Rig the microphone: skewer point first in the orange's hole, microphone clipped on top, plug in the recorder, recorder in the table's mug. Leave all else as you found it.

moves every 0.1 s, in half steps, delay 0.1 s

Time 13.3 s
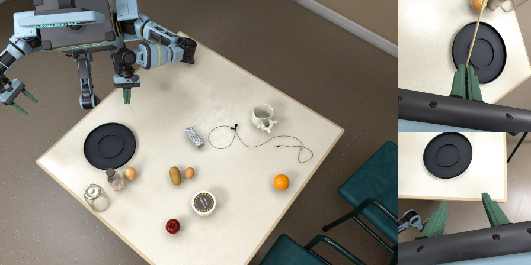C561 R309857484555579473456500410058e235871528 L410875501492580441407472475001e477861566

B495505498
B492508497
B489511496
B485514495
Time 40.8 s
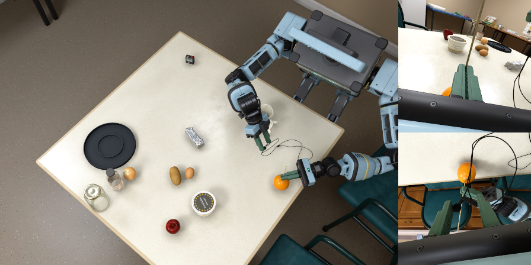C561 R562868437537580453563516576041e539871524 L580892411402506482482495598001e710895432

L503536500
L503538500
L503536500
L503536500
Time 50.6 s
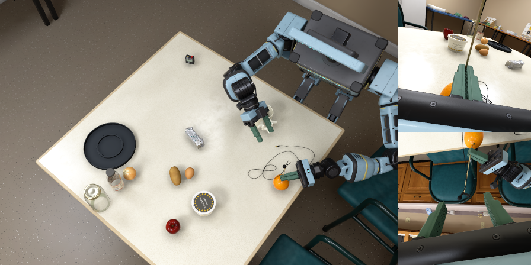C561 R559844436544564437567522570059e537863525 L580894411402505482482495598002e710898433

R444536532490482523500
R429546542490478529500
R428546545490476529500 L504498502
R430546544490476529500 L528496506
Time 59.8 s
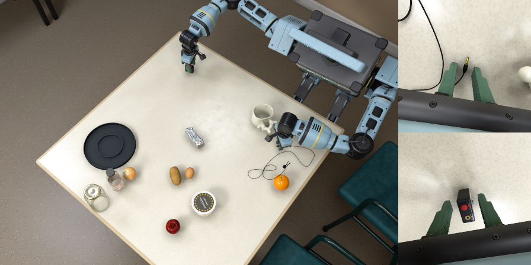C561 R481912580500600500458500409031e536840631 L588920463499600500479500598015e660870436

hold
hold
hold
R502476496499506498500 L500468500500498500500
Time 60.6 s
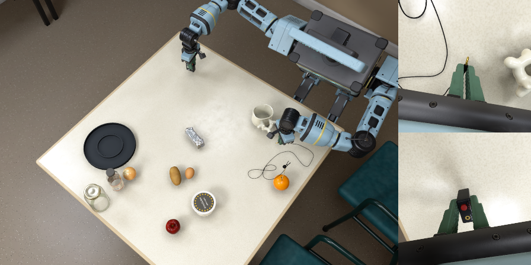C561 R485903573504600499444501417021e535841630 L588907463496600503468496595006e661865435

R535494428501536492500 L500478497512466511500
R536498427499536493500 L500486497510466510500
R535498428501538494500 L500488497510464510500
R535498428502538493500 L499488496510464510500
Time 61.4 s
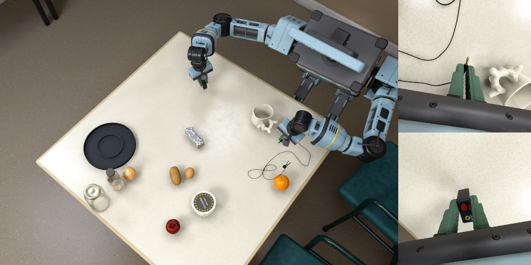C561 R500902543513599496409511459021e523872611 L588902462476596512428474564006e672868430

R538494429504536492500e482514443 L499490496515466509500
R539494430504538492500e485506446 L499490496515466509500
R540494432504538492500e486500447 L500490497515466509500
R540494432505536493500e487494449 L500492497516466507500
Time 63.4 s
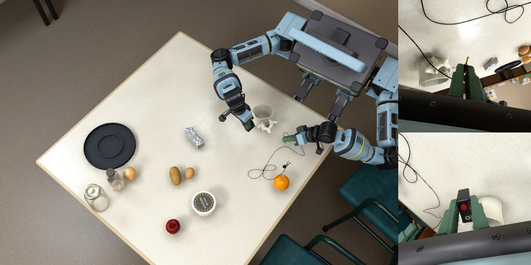C561 R550892474533594491448526581021e522868550 L589890457431568524437458435006e695884428

R566500457511536491500 L501488494528478506500
R568502460511534491500 L501488494531478506500
R570504462511534491500 L501490494531478506500
R568508463512534493500 L499490496529478505500
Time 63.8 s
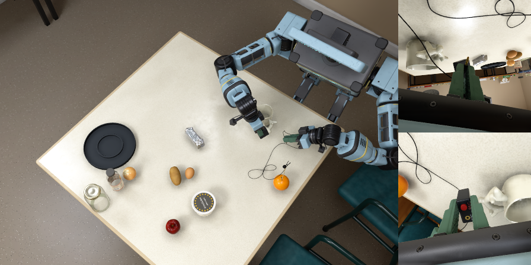C561 R565892465537592490473521594021e526868540 L589888456424559526451472418006e699888429

R566514465512534493500 L497492497529478505500
R556530470512534490500 L495494497531476506500
R542544479512534490500 L490500498531478506500
R522554490514534492500 L480508501527480504500
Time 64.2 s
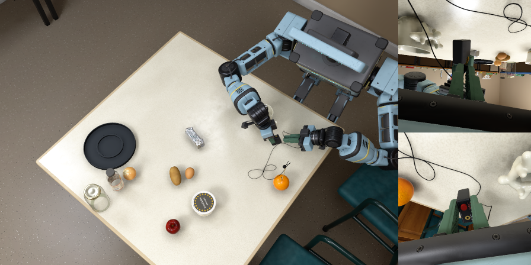C561 R577898458540591489499512599021e531872534 L588887455417550525466491406006e702892431

R509556495514534492500 L471516505521484504500
R503552497512534490500 L465526508513490503500
R502542499512530490500 L462532510e473516509
R500524500509518495500 L463532512
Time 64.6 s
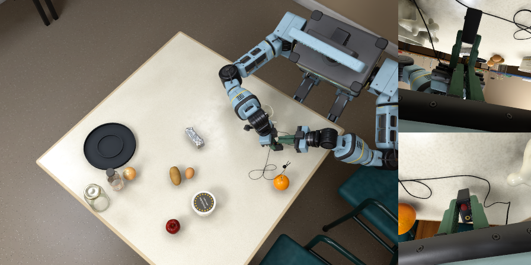C561 R579909458544589488523502597021e531878535 L580892457414546523474500403006e697897433

R498508501 L468530511
L479518506
R500498500500500500500
L500500500
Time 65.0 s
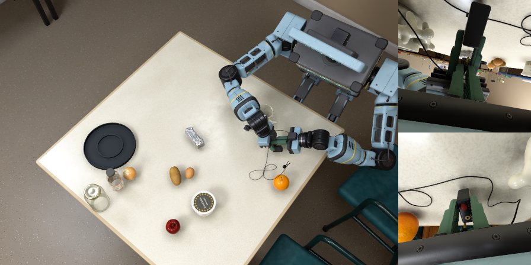C561 R578910458544589488526500597021e531878536 L576896458414546523474500403006e693899434

R500500500
hold
hold
hold
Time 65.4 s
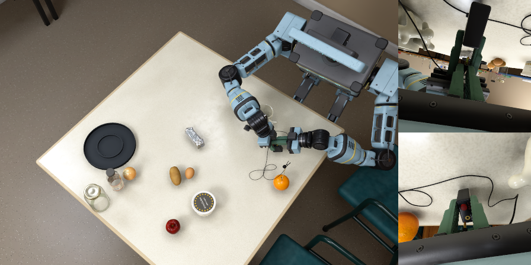C561 R578910458544589488526500597021e531878536 L576896458414546523474500403006e694899434

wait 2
L503502500
L507504499
L510504500
L512504498
L512504498
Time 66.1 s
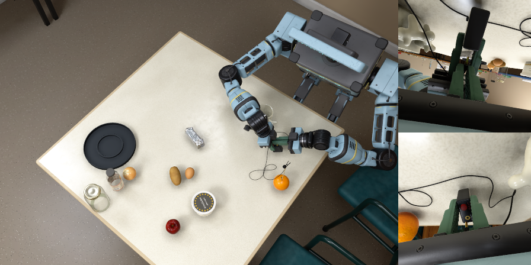C561 R578910458544589488526500597021e531878536 L578896458414546523474500403006e696900434

L512506498
L507506499
R500504500 L503506500
R500506500 L500506500
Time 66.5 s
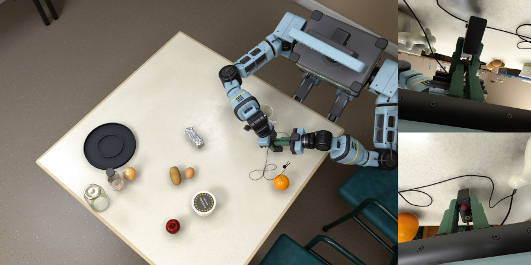C561 R578910458544589488526500597021e531878536 L579898458414546523474500403006e697900434

R500508500 L500508500
R500506500 L500508500
R500506500 L500508500
R500500500 L500496500
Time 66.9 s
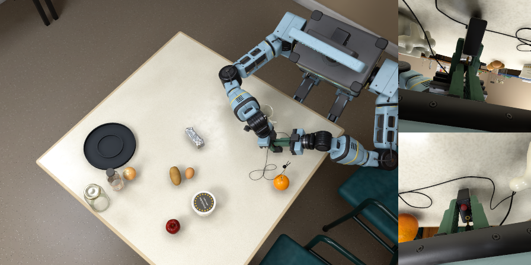C561 R578911458544589488526500597021e531879536 L579899458414546523474500403006e698901435

hold
L500496500
hold
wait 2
L502502499500500503500
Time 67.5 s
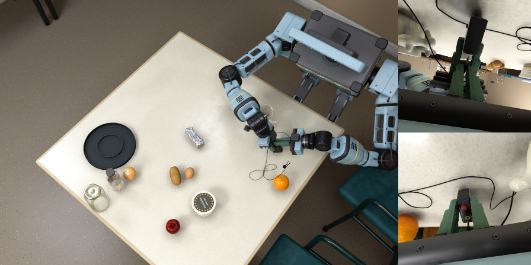C561 R578911458544589488526500597021e531879536 L579898458414546523474500403006e698901435

L502506499
L503508497
L504510499
L504510499
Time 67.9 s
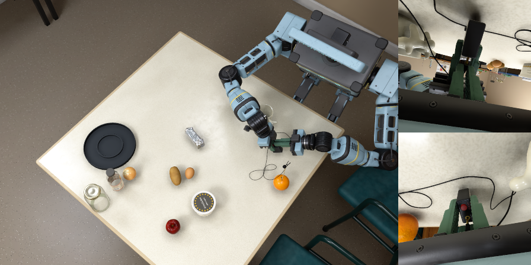C561 R578911458544589488526500597021e531879536 L580900458414545523474500403006e699902435

L504510499
L506510498
L504510499
L504510499
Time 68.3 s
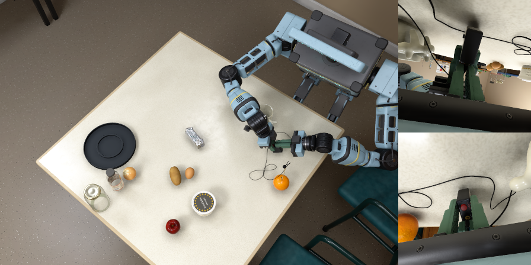C561 R578911458544589488526500597021e531879536 L581902457414545523474500403006e701903436

L504508499
L504508499
L506510498
L506512498
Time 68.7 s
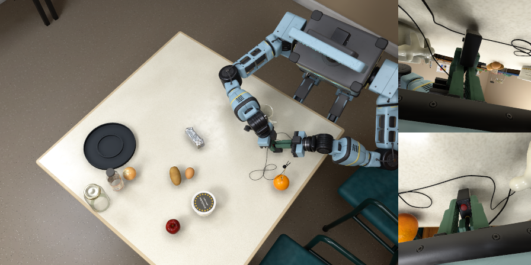C561 R579911458543589488526500597021e531879536 L581903457413543523474499403006e702903436

L507516497
L507518497
L509522495
L509524495
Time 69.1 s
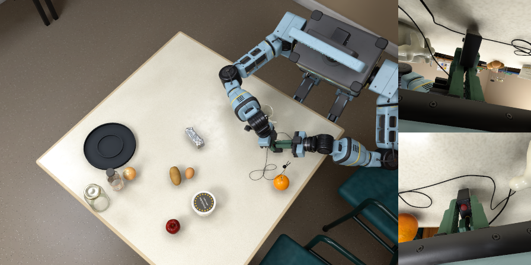C561 R579911458543590488526501597021e531879535 L582903457412542523474499404006e703904436

L509528495499500493500
L511528494
L511532494
R499500498500500500500 L497500500500500500500
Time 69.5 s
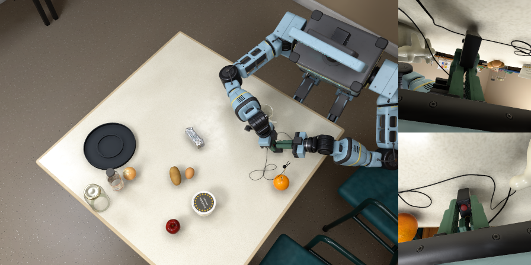C561 R579911458543590488526500597021e531879535 L582903457412540524473499404006e704905437

hold
L497500500
hold
hold
hold
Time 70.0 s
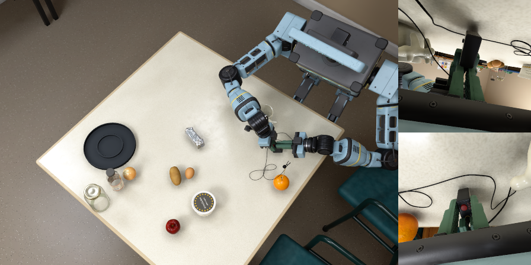C561 R579911457543590488526500597021e531879535 L582903457412541524474499404006e703905437

L498496501
L496494501
R500502500
hold
L498496501
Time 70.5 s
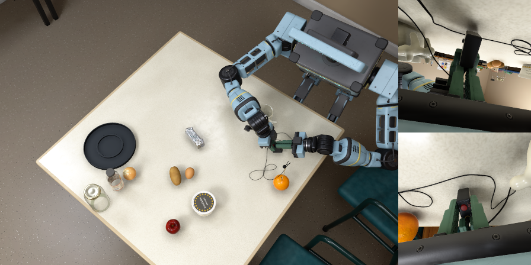C561 R579911457543589488526501597021e531879536 L582903457412541524474499404006e703904437

hold
L500500500500500500500
hold
hold
hold
L500500500
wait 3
L500500500500500500516
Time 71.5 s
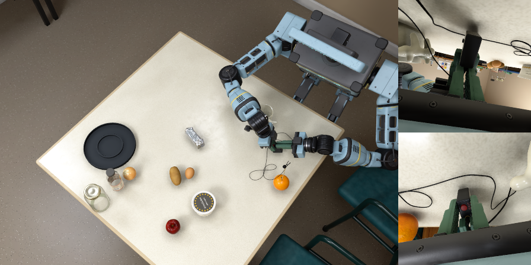C561 R579911457543590488526500597021e531879535 L582903457412541524474499404006e703905437

hold
hold
hold
hold
L512492496
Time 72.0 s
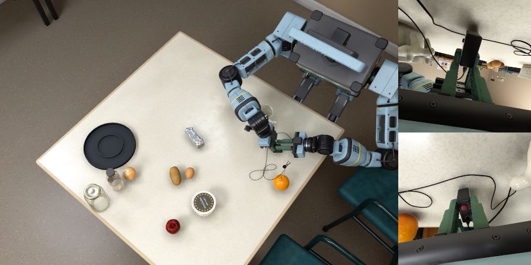C561 R579911457543590488526500597021e531878535 L582903457412541524474499404022e703905437

L531480491
L548472487
L557470485
L563470483
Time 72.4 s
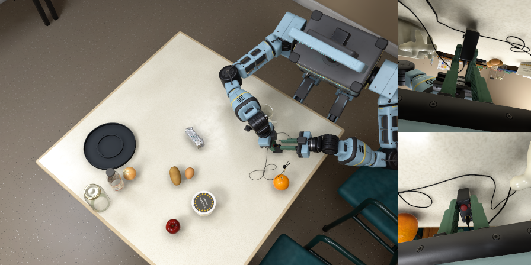C561 R579911457543590488526500597021e531878535 L589899455412541523474499404022e712901435

L568468479500500500540
R500482500 L572466475497496497540
R500452500 L577464471494492492540
R500428503 L577464469490486488540
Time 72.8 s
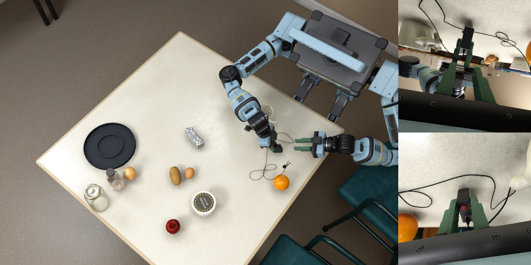C561 R579909457543590488526500597021e531876535 L605892450412543521476498403043e727893435

R498424510501500504500 L578464466488482482530e566432499
R492432532503498510500 L575464463485480478500e557432500
R486442560504496517500 L575466460484478477500
R480456583506498523500 L574466461482478478500
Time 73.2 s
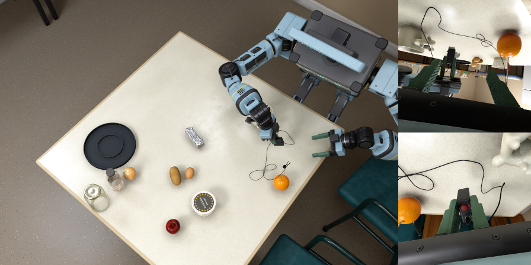C561 R578893462538592490525501597021e528868536 L621884443417556504489490401080e740880435

R476464594507498528500 L575464463482478478500
R475468600508498529500e473446550 L575464463484478477500
R475470600510500528500e475422558 L575466463485478478500
R475472600510502528500e479422563 L575464463485478478500
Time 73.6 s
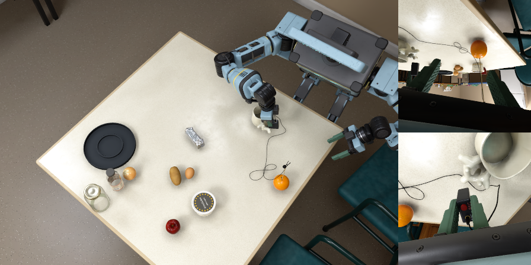C561 R573886482518598494524501597021e522856548 L638876435429568483503479402080e748869438

R475476597510502528500e485422564 L575464463484478477500
R481498575509502521500e493438555 L557474472486484483500
R490526542506502511500e497472531 L526488487
R497532518504500505500
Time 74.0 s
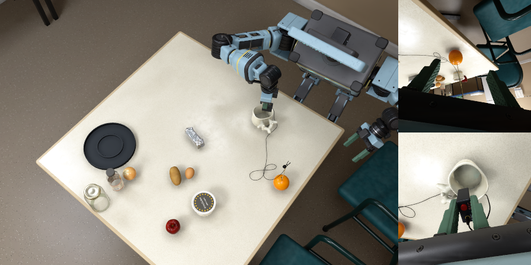C561 R569883500501600500525500597021e520844559 L652870428441574467513468406080e753864441

R498516504
hold
hold
R500502500
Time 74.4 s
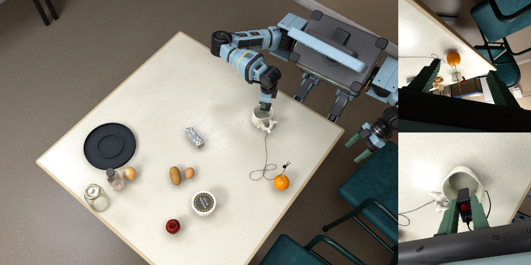C561 R568887501499600501525500597021e520845559 L652870428441574467513468406080e752864441

R496518498499500498500
R495538497
R497552500499500498500
R500556500
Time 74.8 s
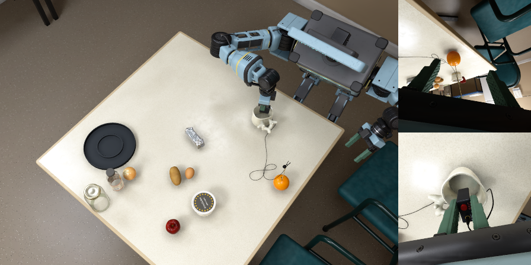C561 R568894501500600500525500597021e519849560 L651870428441574467513468406080e752864441

R500554500
R500550500
R500544500
R501538502e498512501
